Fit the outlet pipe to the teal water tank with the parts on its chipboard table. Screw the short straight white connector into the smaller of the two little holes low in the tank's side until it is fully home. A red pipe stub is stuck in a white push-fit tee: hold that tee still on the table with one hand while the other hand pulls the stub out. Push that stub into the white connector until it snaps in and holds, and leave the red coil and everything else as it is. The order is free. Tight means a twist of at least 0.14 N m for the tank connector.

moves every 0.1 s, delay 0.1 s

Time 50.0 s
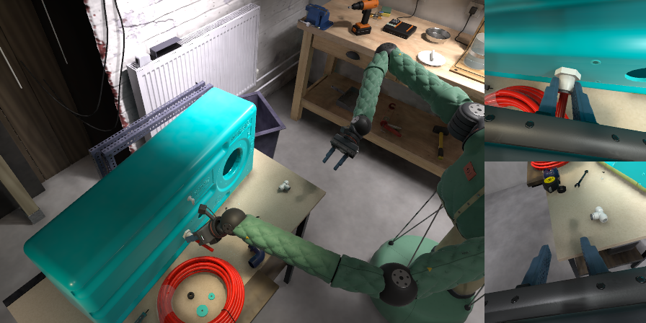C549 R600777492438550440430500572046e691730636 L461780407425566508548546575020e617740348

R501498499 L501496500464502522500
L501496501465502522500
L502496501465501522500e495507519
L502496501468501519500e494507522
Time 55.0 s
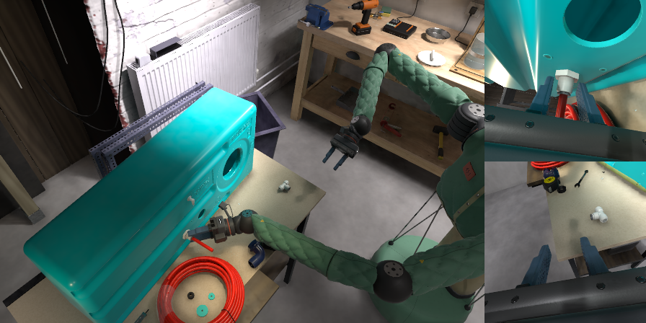C549 R600777491438550440430500572046e691731635 L461778407403508476506599509035e617742351

L501500498527500482500
L502500499533500478500e498495502
L502499501534500478500
L502499501535500477500
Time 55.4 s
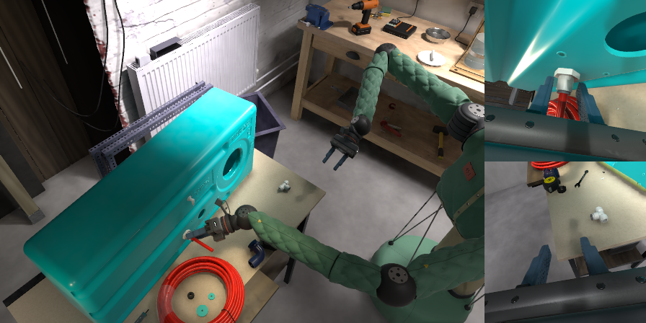C549 R600777491438550440430500572046e691731635 L461779407409537483527587541035e617740348

L503501501536501477500
L503500502537501476500
L503500501538500475500
L504500503537500475500
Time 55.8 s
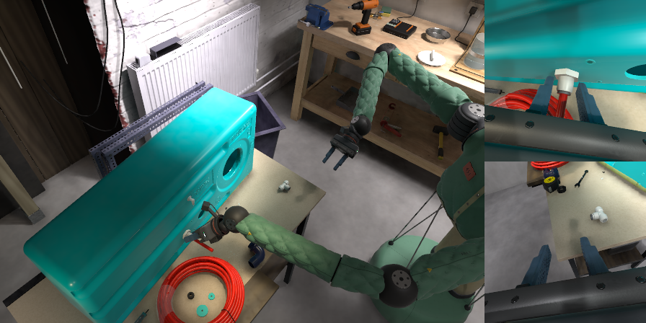C549 R600777491438550440430500572046e691731635 L461779407427567511550542576035e617741348

L505499503533501478500
L506499503523501485465
L505498500512500492500
L504497500504500498500
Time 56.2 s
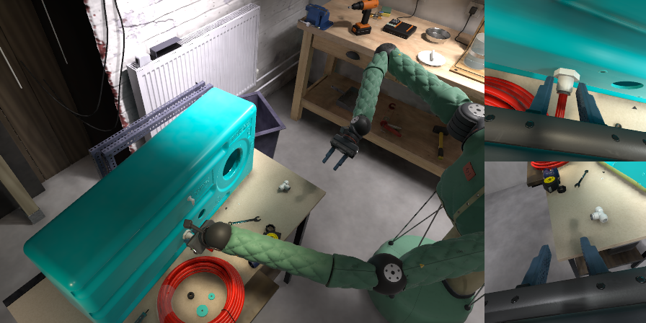C549 R600777491438550440430500572046e691731635 L462780408449574544555488583035e615744359

hold
hold
L503496500
L502496500497500502500
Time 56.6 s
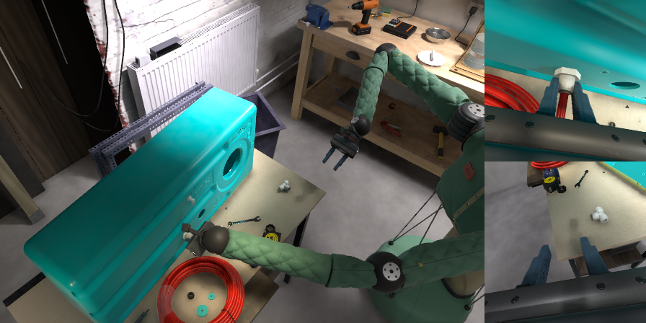C549 R600777491438550440430500572046e691731636 L462780408451573547555484582021e615744360

L501496500488500508500
L500497499479500515500e501496491
L500496498471500520500
L500496498467501522500
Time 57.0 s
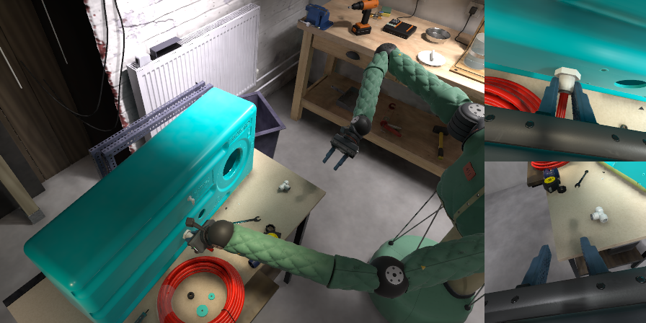C549 R600777491438550440430500572046e691730635 L462780408443574534555504584021e616744354

L500496499465501523500
L501496500467501521500
L501496501472502518500
L501496501477502514500
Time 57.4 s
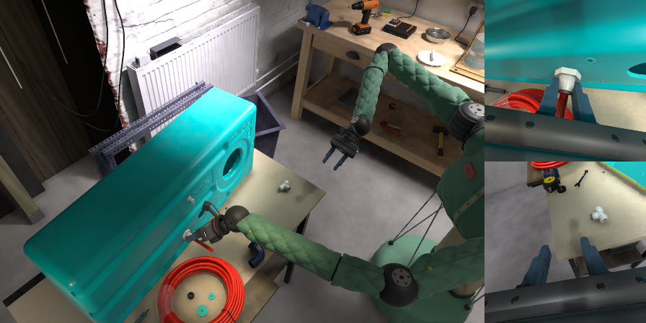C549 R600777491438550440430500572046e691730635 L461780407422563504546552572021e617738347

L502496501477501514500
L502496501474501516500e495503516
L502496501473501517500
L502496501474501516500
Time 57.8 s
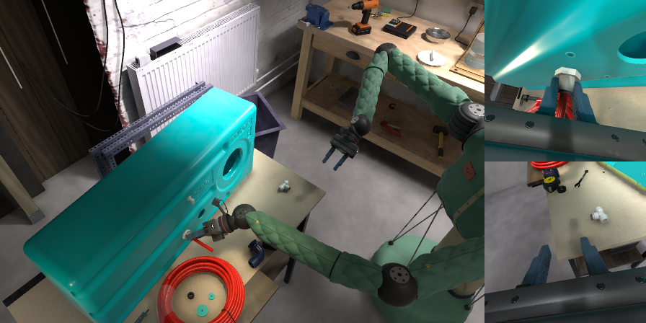C549 R600777491438550440430500572046e691730636 L461779406409538483527586543021e617738348

L502496501476501515500
L501497501480501513500
L501497501488501508500
hold
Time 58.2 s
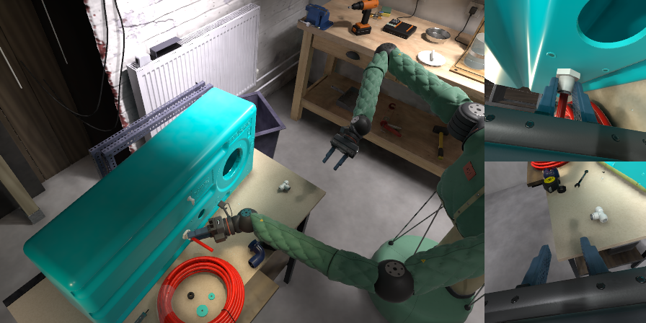C549 R600777491438550440430500572046e691730635 L461778407404511476508599513022e616740351

hold
L502498500499500501523
hold
hold
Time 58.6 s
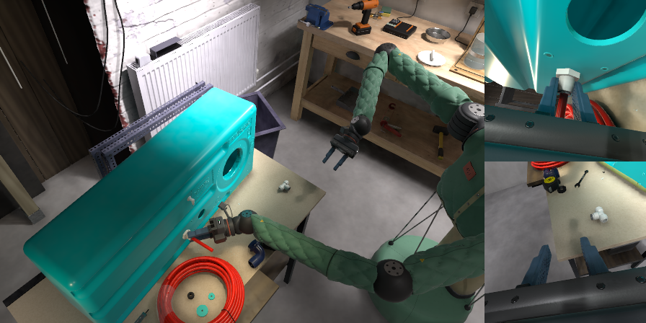C549 R600777491438550440430500572046e691730635 L461778407403508475506599510025e616741351

hold
L502497499
L511497501e500499502
L525496505
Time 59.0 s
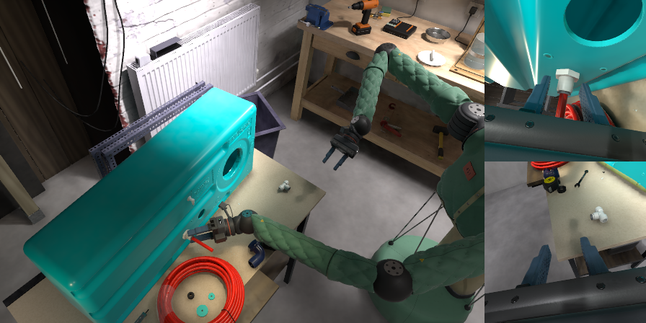C549 R600777491438550440430500572046e691730635 L461778407403507475505599509045e616741351

L535493507
L538490508
L538482505e506492481
L538473503e507484480
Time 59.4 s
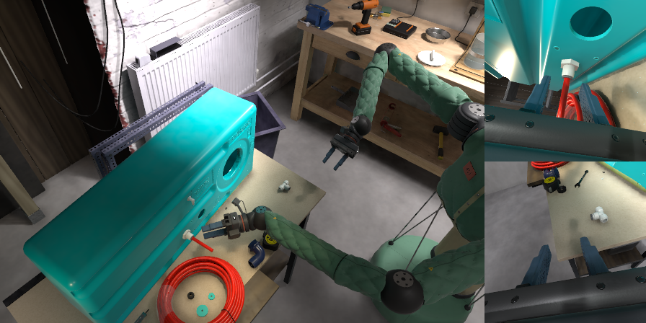C549 R600777491438550440430500572046e691730635 L475775410403507475505599509045e619738342

L538466501e508483479
L537464500e508482480
L526474499
L511487500
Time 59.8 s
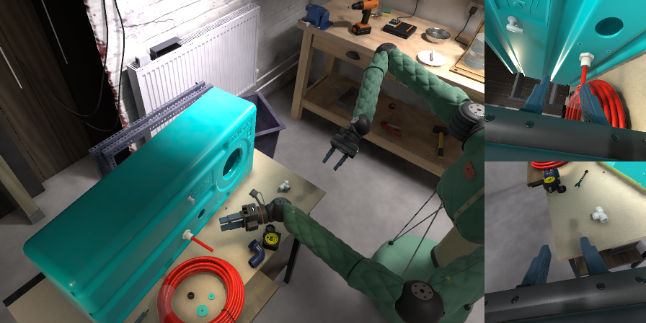C549 R600777491438550440430500572046e691730635 L491762411403507476505599509045e623729331

hold
hold
L501498499500500500500
hold
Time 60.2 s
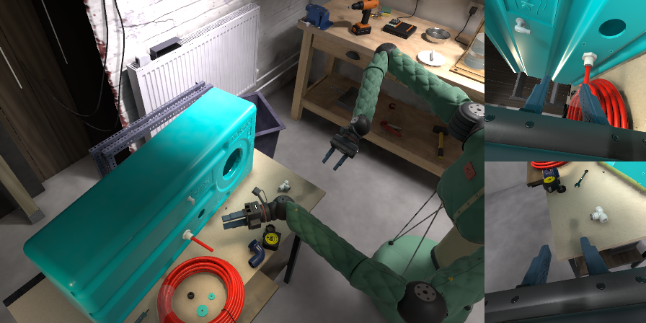C549 R600777491438550440430500572046e691730635 L491761411403508475506599509045e624728329

hold
hold
hold
hold
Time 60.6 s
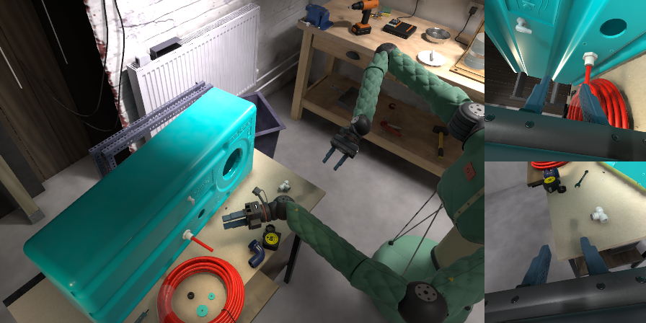C549 R600777491438550440430500572046e691730635 L492761411403507475506599509045e624727329

hold
hold
hold
hold
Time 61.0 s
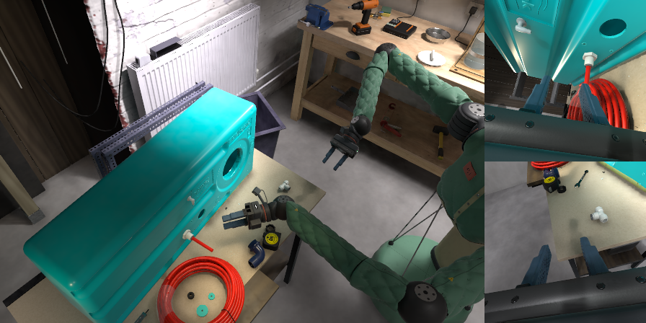C549 R600777491438550440430500572046e691730635 L492761411403508475506599509045e624727329

hold
hold
hold
hold
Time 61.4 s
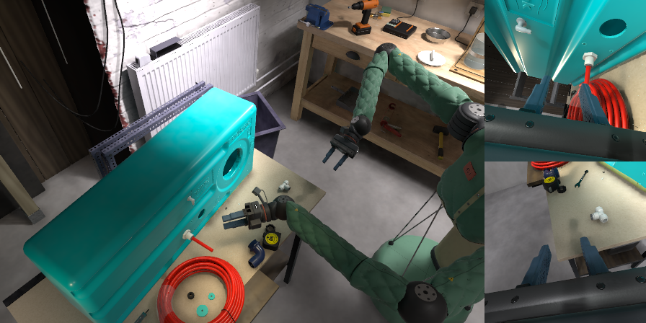C549 R600777491438550440430500572046e691730635 L492761411403508475506599509045e624727329

done
